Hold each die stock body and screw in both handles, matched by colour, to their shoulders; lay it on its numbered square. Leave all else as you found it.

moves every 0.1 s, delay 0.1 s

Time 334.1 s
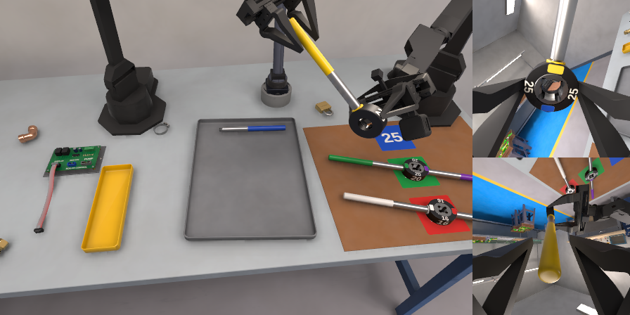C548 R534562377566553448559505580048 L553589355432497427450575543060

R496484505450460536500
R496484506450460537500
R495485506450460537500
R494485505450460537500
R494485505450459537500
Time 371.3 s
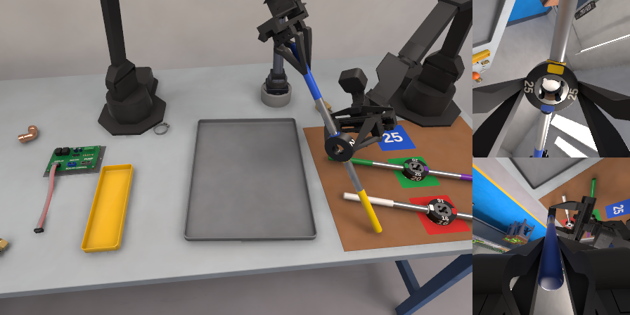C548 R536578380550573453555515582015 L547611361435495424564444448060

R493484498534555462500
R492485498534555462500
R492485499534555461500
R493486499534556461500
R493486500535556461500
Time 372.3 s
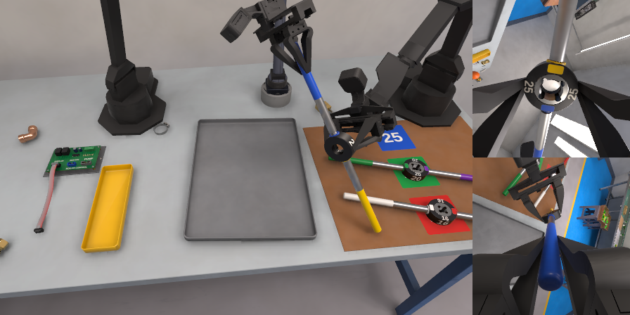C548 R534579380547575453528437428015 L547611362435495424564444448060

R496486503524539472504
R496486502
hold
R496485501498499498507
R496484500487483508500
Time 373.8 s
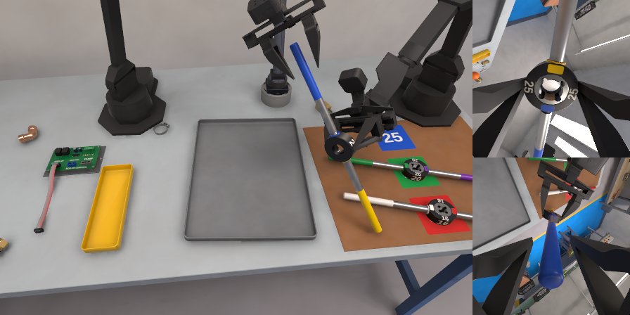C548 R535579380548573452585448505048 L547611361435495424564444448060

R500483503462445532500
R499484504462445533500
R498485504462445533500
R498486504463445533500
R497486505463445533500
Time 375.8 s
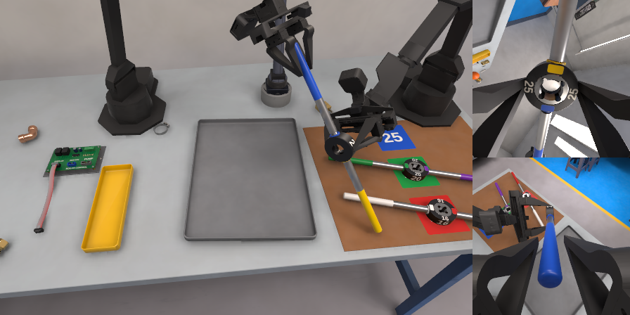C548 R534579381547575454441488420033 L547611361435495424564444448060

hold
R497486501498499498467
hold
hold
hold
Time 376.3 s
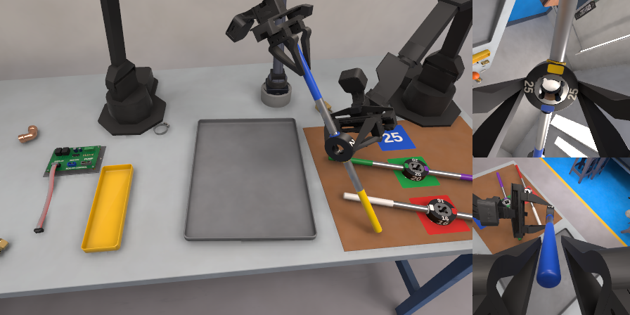C548 R534579381547575454447482417021 L547611361435495424564444448060

hold
hold
R497486501501503495500
R498485502511518485500
R499485503522535473500
R499485504531549464500
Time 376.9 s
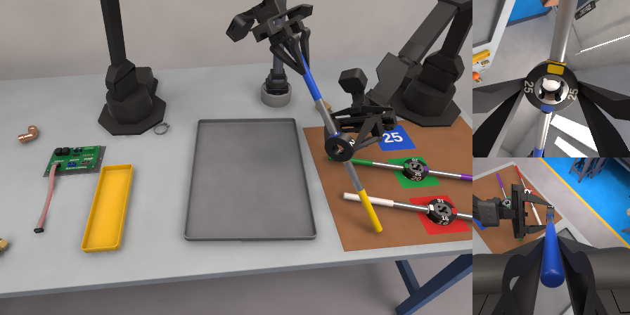C548 R534579381547575454443486419015 L547611361435495424564444448060

R500484503535554461500
R500484503535555460500
R500484502535555460500
R499483501535555460500
R498483500534555461500
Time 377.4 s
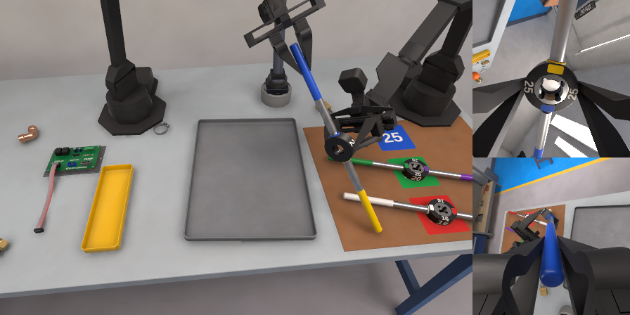C548 R535579382549575455413548486015 L547611361435495424564444448060

R498483500534555461500
R497483499534555461500
R497482499534555460500
R497482498534555460500
R496483498534555460500
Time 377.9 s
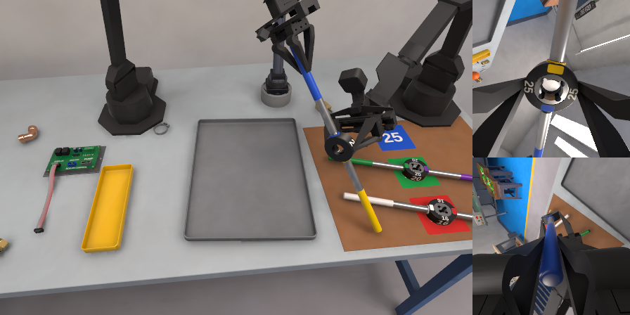C548 R536578381550574455467564569015 L547611361435495424564444448060

R495483498534555461500
R494484498534555461500
R493484499535555461500
R493484498535556461500
R492484498534556461500
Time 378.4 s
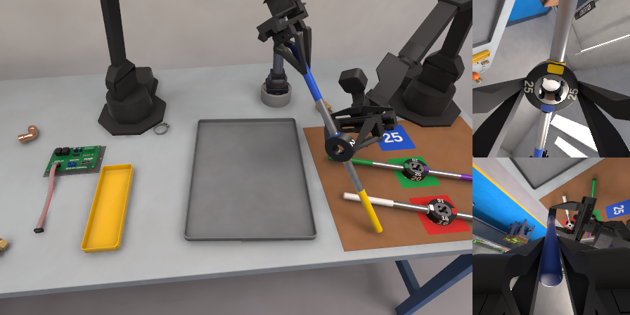C548 R536578380550573453555515582015 L547611361435495424564444448060

R492485499534556462500
R492485499534556462500
R493485499534555462500
R493485499534556461500
R494486500535556461500
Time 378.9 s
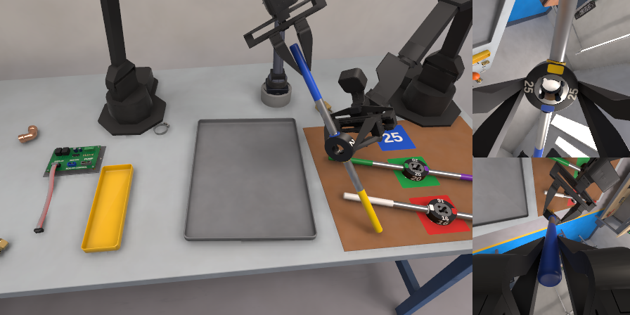C548 R535579380548574452586451510016 L547611361435495424564443448060

R494486501535557461500
R495486502535556461500
R495486502535556461500
R496486503535556460500
R496486503534554462510
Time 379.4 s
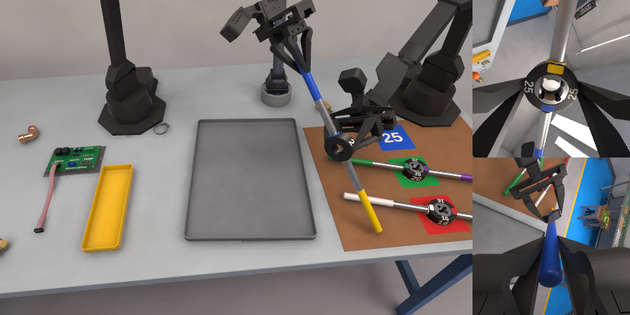C548 R534579380547575453528437428016 L547611362435495424564443448060

R496486502524539472504
R496485502511519485510
R496484500492491503500
R496483498476468518528
R496482497466452528500
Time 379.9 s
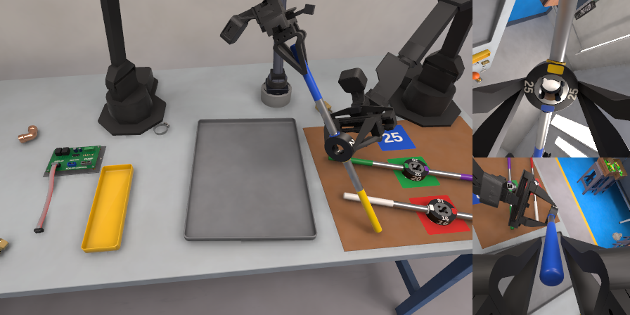C548 R534579381547576454475461411026 L547611362435495424564444448060

R497482497462446532500
R497482498462445533500
R497482498462445533500
R498482499462445533500
R499482500462445533500
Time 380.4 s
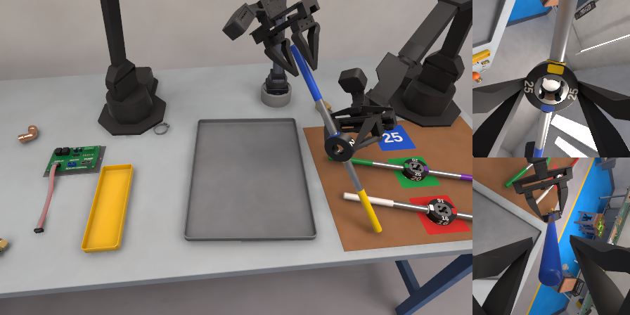C548 R534579380547574453556433451048 L547611362435495424564444448060

R499482501462444532500
R500482501462444532500
R500482501462444532500
R499483501462445532500
R499483502462445532500
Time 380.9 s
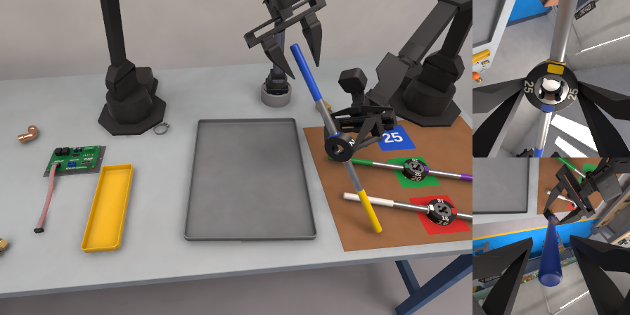C548 R535578380549574453586470542048 L547611361435495424564444448060

R499483502462445532500
R498484503462445532500
R497485503463445533500
R497485503463445533500
R496486503463445533500
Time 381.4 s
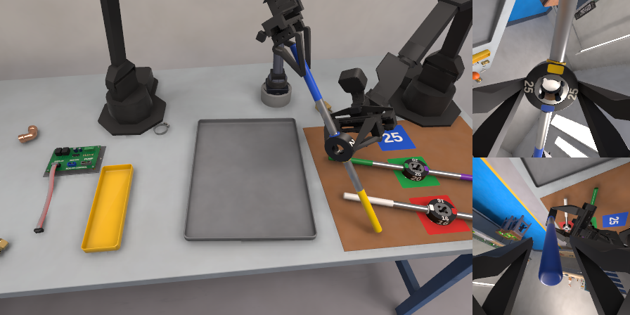C548 R536578381550573454527537589048 L547611361435495424564444448060

R496486503463445532500
R496487503463445532500
R496487503463445533500
R495487502462445533500
R494487501462445534500
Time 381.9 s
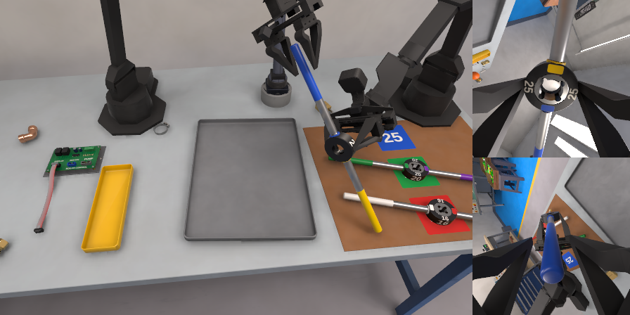C548 R535579382550575455440567545048 L547611361435495424564444448060

R494487500462444534500
R494487500462444534500
R494487499462444534485
R494486499462444534500
R494486498464447532500
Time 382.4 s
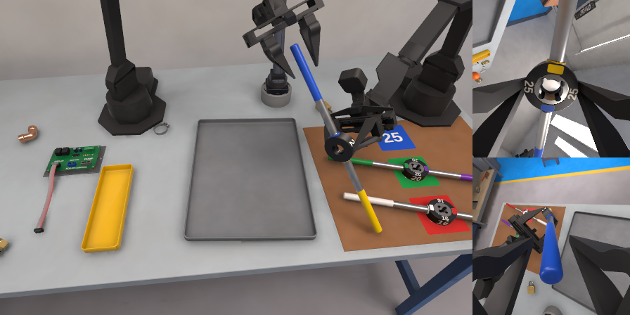C548 R534579382548576455415527454042 L547611361435495424564444448060

R494486499473462523500
hold
hold
hold
R496486501498499498467
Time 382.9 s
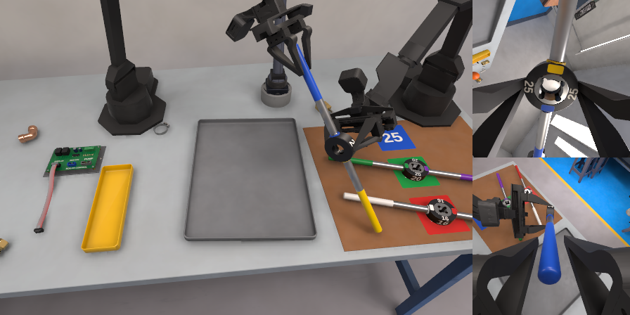C548 R534579381547575454447482417033 L547611361435495424564444448060

hold
hold
hold
hold
hold
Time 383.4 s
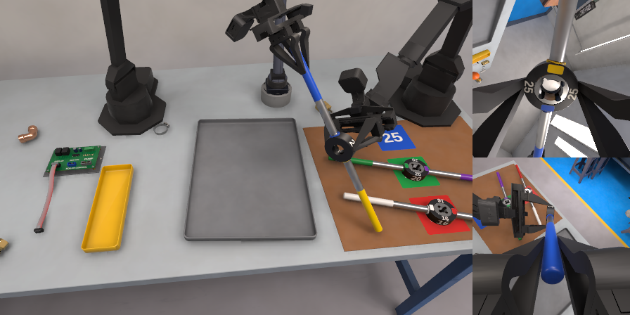C548 R534579381547575454447482417016 L547611361435495424564444448060

R497486501500503496500
R498486502510517485500
R499485503522535473500
R500485504531548464500
R500485504535554461500
R500484503536555460500
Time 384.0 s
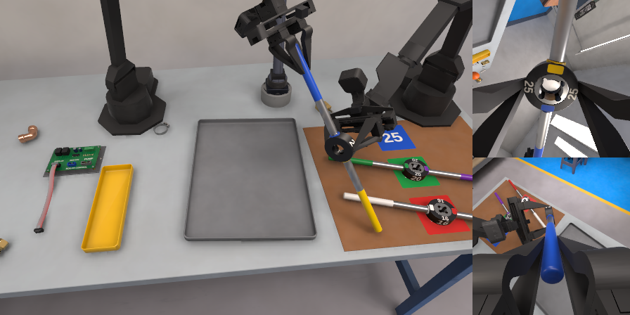C548 R534579381548575455424509436015 L547611361435495424564444448060

R499484502536556460500
R499483501535556460500
R499483500535555461500
R498482499534555461500
R498482499534555461500
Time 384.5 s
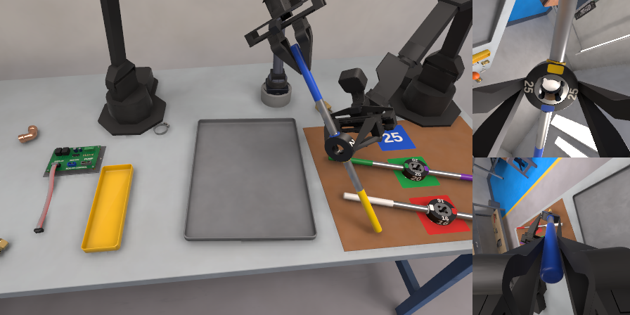C548 R535579382549575455426563523015 L547611361435495424564444448060

R498482498534556460500
R497482498534556460500
R497482498534555460500
R496483498534555461500
R495484498534555461500
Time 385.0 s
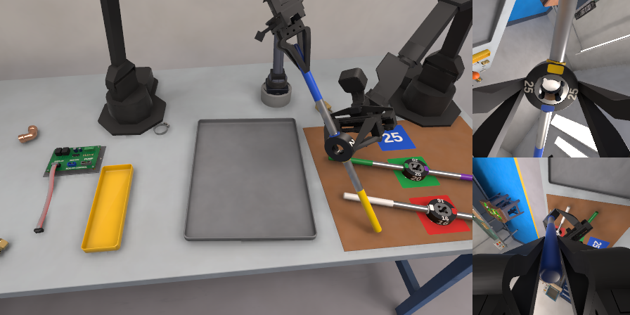C548 R536578381550574454505551586015 L547611362435495424564444448060

R494484498534555462500
R494485498534555462500
R493485499534556462500
R493485499534556461500
R493486499534556461500
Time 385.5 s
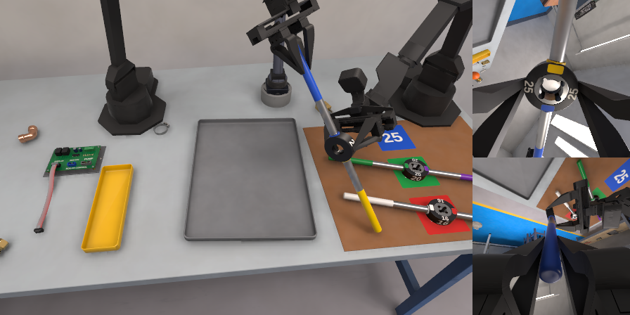C548 R535578380549573453578487561015 L547611362435495424564444448060

R493486499534556461500
R493486500534556461500
R493487501535556461500
R494487502536556461500
R494487503536556461500
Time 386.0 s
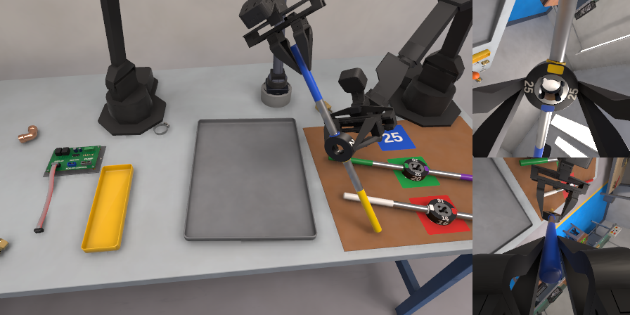C548 R534578380548574452572436473015 L547611362435495424564444448060

R495487503536556461500
R495487504536556461500
R496487504534553463510
R496486503524539473504
R496486502513521484500
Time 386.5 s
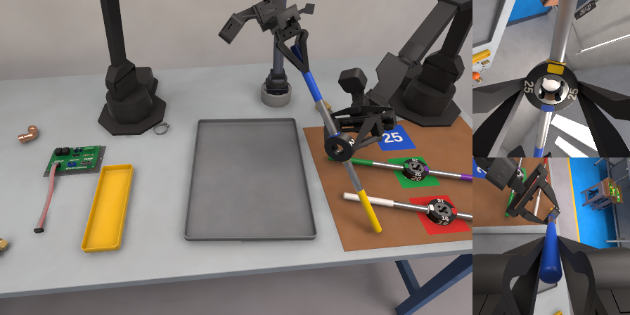C548 R534579381547575454491452413018 L547611362435495424564444448060

R496485502504508492500
R497484501498499497507
R497483499487483507500
R497482498475465519524
R497482497466452528500
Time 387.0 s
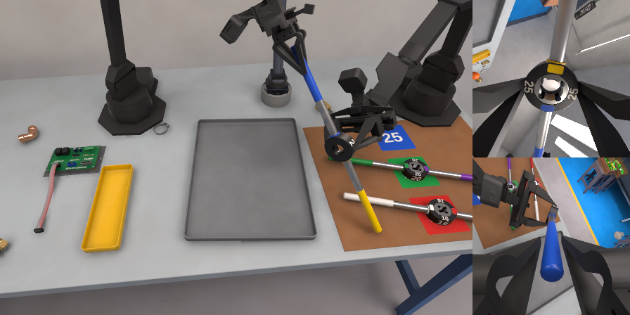C548 R534579381547576454475462411026 L547611361435495424564444448060

R497481497462447531500
R498481497461445532500
R498481498461445533500
R499482500462445533500
R499482501462444532500
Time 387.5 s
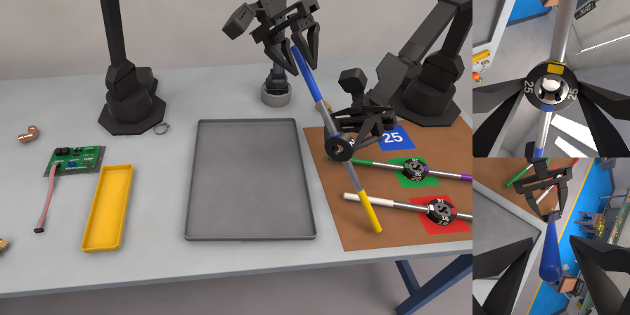C548 R534579380547574453556433451048 L547611361435495424564444448060

R500482502462444532500
R501483502462444532500
R499483502462444533500
R499484503462444533500
R499484503462445532500
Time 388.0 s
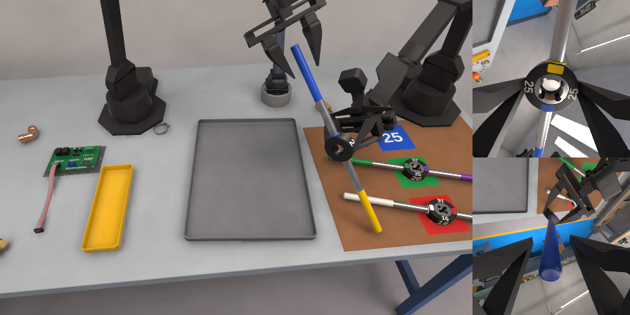C548 R535578380549573453586470541048 L547611361435495424564444448060

R499484503462445532500
R498485504463445532500
R497487504463445533500
R496487504463445533500
R496487504463445533500
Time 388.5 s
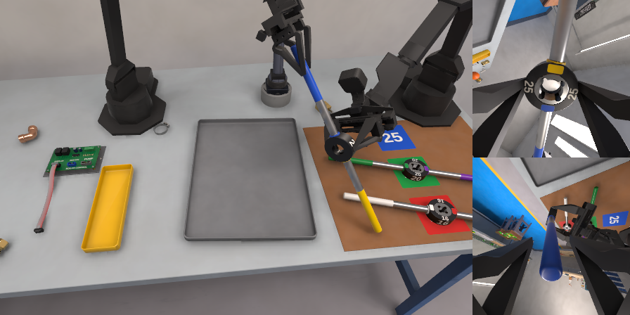C548 R536578381550573454527537589048 L547611361435495424564444448060

R495487504463445533500
R495487504463444533500
R495487503463444533500
R494487502462445533500
R494486500462445533500
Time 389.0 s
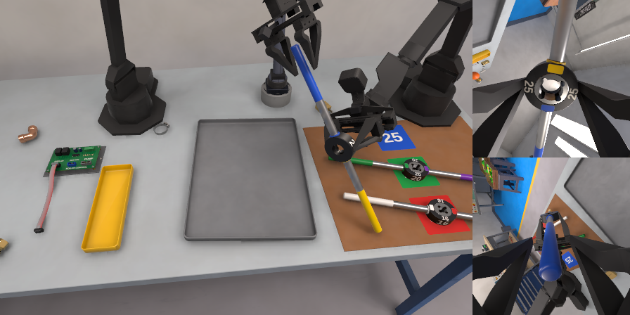C548 R535579382550575456440566545048 L547611361435495424564444448060

R493486499461445533500
R493486499461444534500
R493486499462444534485
R493486499462445534500
R493486499464448532500
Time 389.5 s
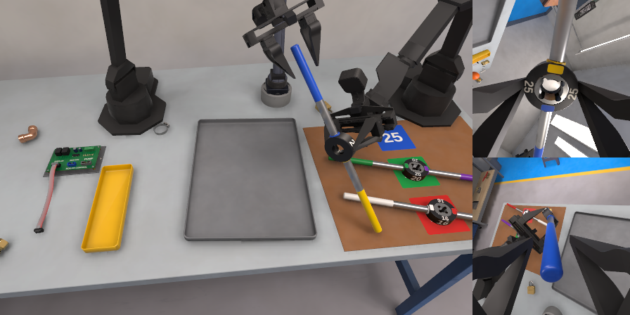C548 R535579382548575455415527454048 L547611361435495424564444448060

R494485499473462522500
hold
R495486501493492503500
hold
hold
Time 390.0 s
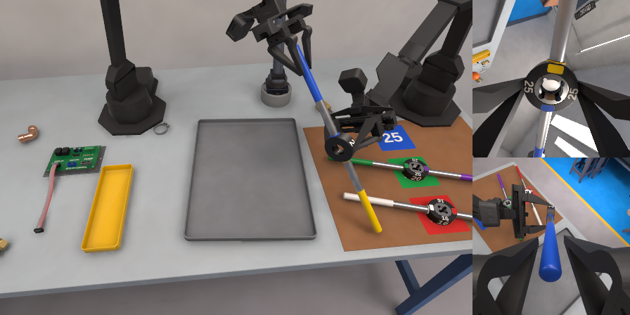C548 R534579381547575454447483417033 L547611361435495424564444448060

hold
R496486501499500498467
hold
hold
hold
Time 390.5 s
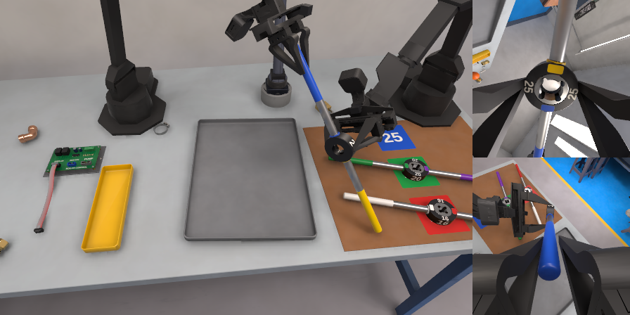C548 R534579381546576454447482417016 L547611361435495424564444448060

R497485501
hold
R498485501504509490500
R500484503516526479500
R501484503527542468500
R501484503533551462500
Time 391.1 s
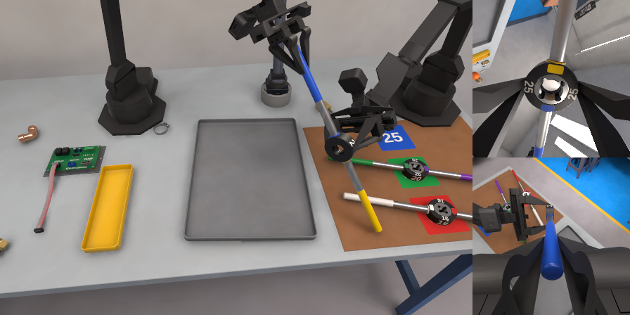C548 R534579381547576455434496425015 L547611361435495424564444448060

R501483503534554460500
R501483502535556460500
R500483501535556460500
R499483500534555461500
R498482499534555461500
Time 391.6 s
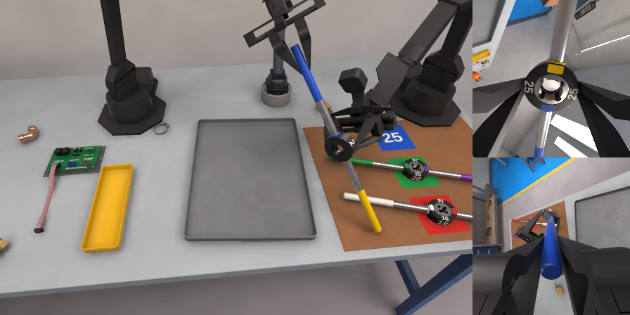C548 R535579382549575456418556504015 L547611361435495424564444448060

R498482499534555461500
R498482498534556460500
R497482498534555461500
R497482498534555460500
R496483498534555461500
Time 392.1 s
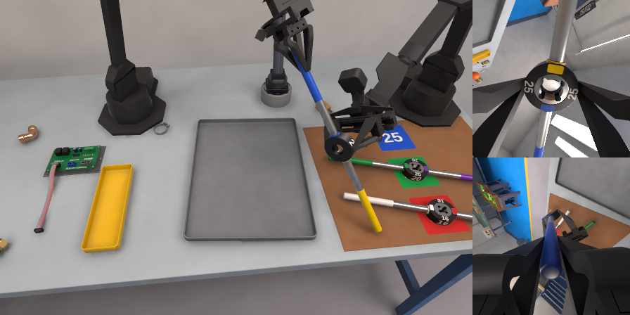C548 R536578381550574455485559579015 L547611362435495424564444448060

R496483498534555461500
R494484498534555461500
R494485498535556461500
R494485499535556461500
R493485499535556461500
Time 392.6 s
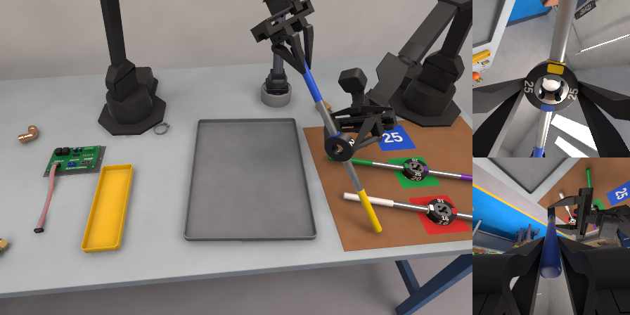C548 R535578380550573453568501573015 L547611362435495424564443448060

R493486499534555461500
R493486500534555461500
R493486500534555461500
R493486501535556461500
R494486503536556461500
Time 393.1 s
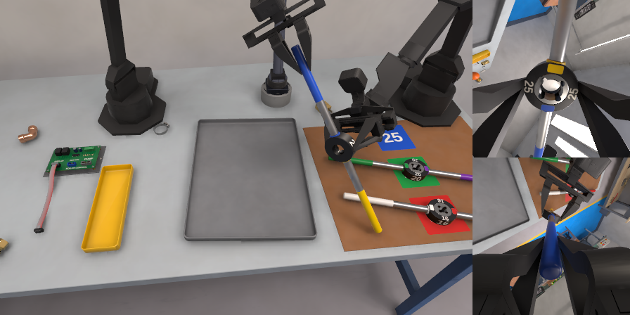C548 R535578380548573452581442492015 L547611361435495424564443448060

R494486504536556461500
R495486504536556460500
R496486504536556460500
R496486504536556460500
R496486504530547466500
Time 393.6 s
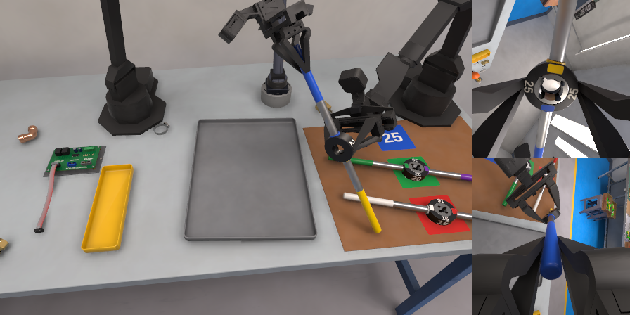C548 R534579381547575453510443419016 L547611361435495424564444448060

R496485503519530478500
R495485502509515488500
hold
hold
R497484501500502496510
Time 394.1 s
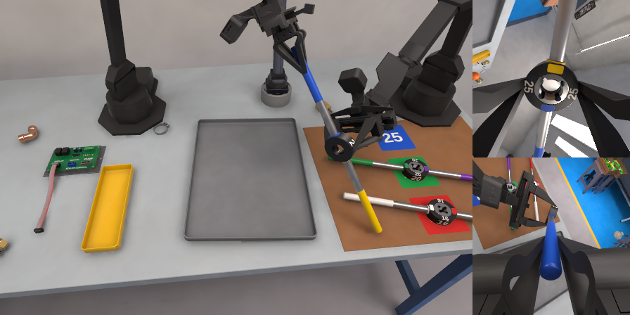C548 R534579381547576454471464411016 L547611361435495424564443448060

R497484501499501496504
R497484501
hold
R495479503498499496511
R491468507496498496500
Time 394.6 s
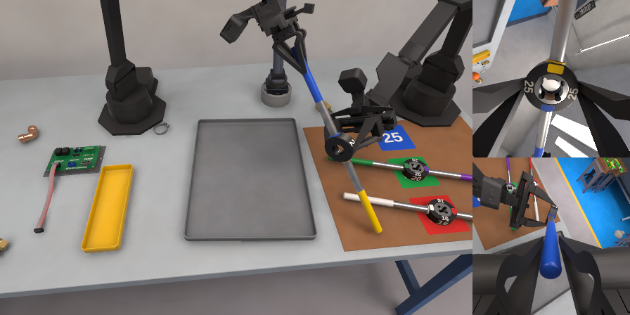C548 R534579381547576454470465411021 L547611361435495424564443448060

R486456512495497496540
R479444518
R473434524
R469433528497499495500
R469438527
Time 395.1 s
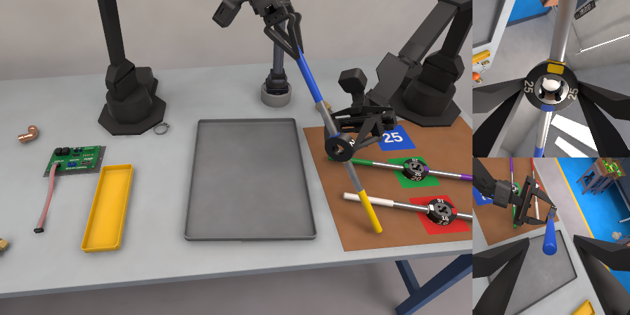C548 R530571385547575454472463411062 L547611361435495424564443448060

R472447523
R477457516
R483466511
hold
R490476505
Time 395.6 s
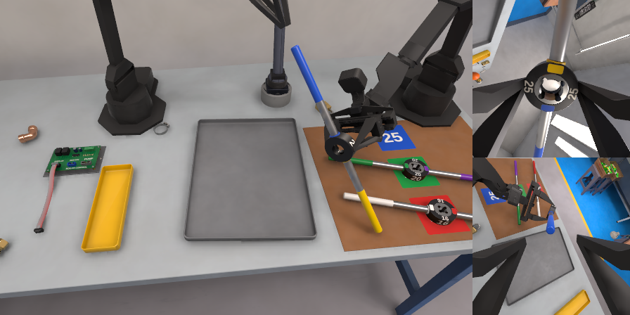C548 R524561391547575454472463411066 L547611361435495424564443448060

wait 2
L503467501495500506500
L505462502494500506500
L505461503493500505500
L505459503492500504500
L506457504492501502500
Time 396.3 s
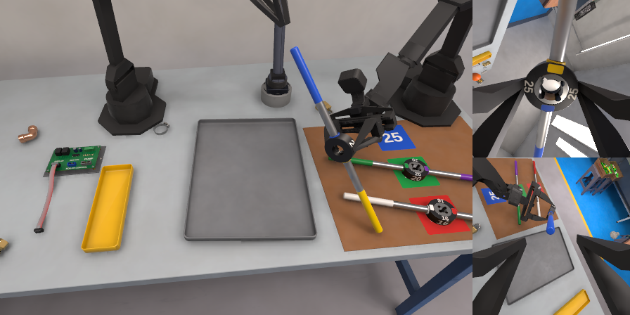C548 R524561392547575454472463411066 L547612362435496424563442448060

L506455505492501502500
L506455506491501501500
L506455506491501500500
R491478503498500495500 L506456506491501500500
L506457507491502500500
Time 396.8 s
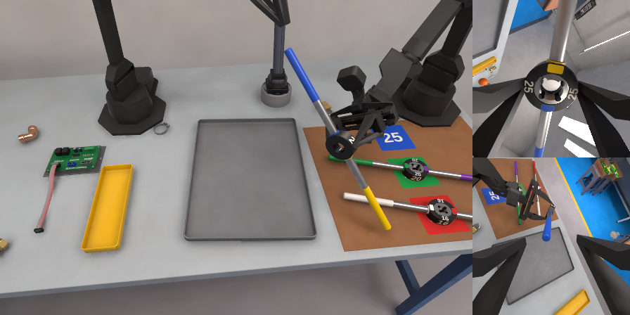C548 R524561392547575454472463411066 L548611363434500425557436449060

L506457507491502500500
L507457507491502499500
L507458507490502498500
L507459507490502497500
L507461507491502497500
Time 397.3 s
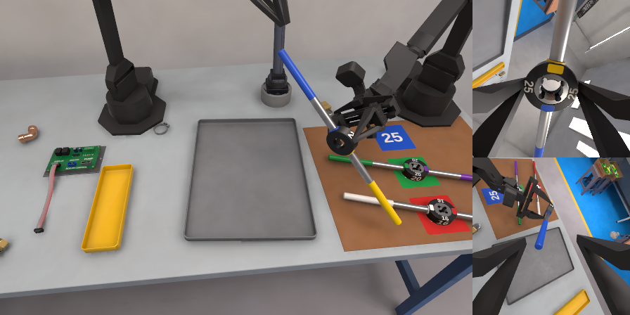C548 R524561392547575454472463411066 L548610365431505427548428450060

L507462508491503496500
L507463508491503496500
L508464509491504495500
L508465509491504494500
L508466510491504493500
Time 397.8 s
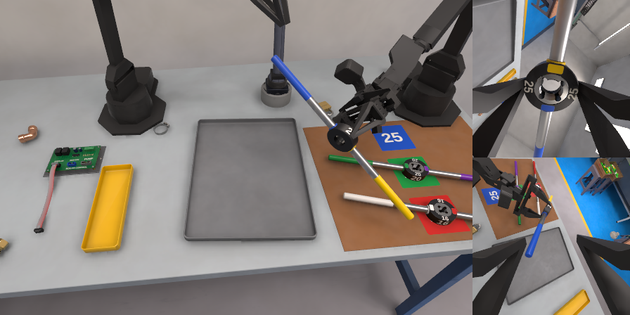C548 R524561392547575454472463411066 L549611367429513430534420451060

L508466510491505492500
L508468510491505492500
L509469511490506491500
L509470511490506490500
L510471512490507488500
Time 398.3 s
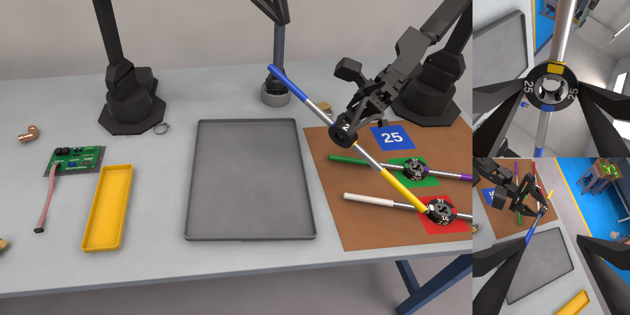C548 R524561392547575454472463411066 L551612371428525435512413453060

L510471513490508487500
L510469513490509487500
L510467512490510487500
L512469514492511486500
L515472515495511484500
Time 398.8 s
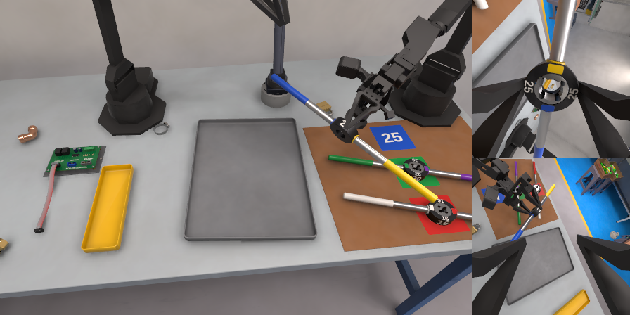C548 R524561392547575454472463411066 L555615377430542443481412457060

L518474516498510484500
L521477517502509483500
L525479519506507483500
L528481519510504483500
L532483518511501483500
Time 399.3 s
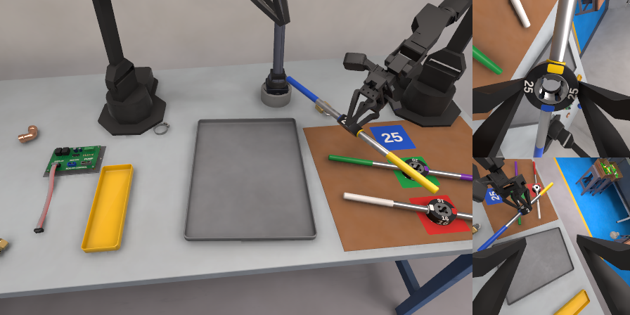C548 R524561392547575454472463411066 L563621385441569458448428454060

L533485517513499483500
L533489516514496482500
L532492515515493482500
L530495512515489483500
L528498510515485485500
